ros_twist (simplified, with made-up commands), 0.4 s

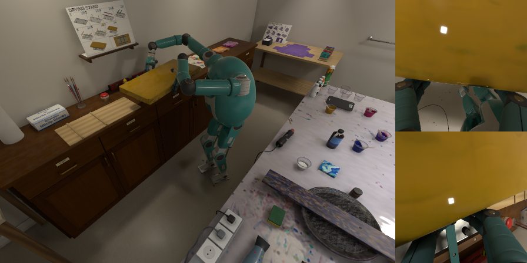R 497 -414 286, 32 42 -85, 78 39 48, 0, tips 0 -5 144, 12 4 147, -12 4 146. L 319 -136 289, 12 -16 -98, -77 -64 1, 112, tips 0 63 146, 12 -65 147, -12 -67 147. Base. Camera 646 1116 1007, -26 -69 -67, -94 35 0

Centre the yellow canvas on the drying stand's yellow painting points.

right_twist: {linear: {x: 0.000, y: 0.000, z: 0.000}, angular: {x: 0.00, y: 0.00, z: 0.00}}
right_gripper: {position: 0.000}
right_thumb: {thumb_x: 0.000, thumb_y: 0.000, thumb_z: 0.000}
right_index: {index_x: 0.000, index_y: 0.000, index_z: 0.000}
right_middle: {middle_x: 0.000, middle_y: 0.000, middle_z: 0.000}
left_twist: {linear: {x: 0.000, y: 0.000, z: 0.000}, angular: {x: 0.00, y: 0.00, z: 0.00}}
left_gripper: {position: 0.117}
left_thumb: {thumb_x: 0.000, thumb_y: 0.000, thumb_z: 0.000}
left_index: {index_x: 0.000, index_y: 0.000, index_z: 0.000}
left_middle: {middle_x: 0.000, middle_y: 0.000, middle_z: 0.000}
cmd_vel: {linear: {x: -0.058, y: -0.007}, angular: {z: -0.215}}
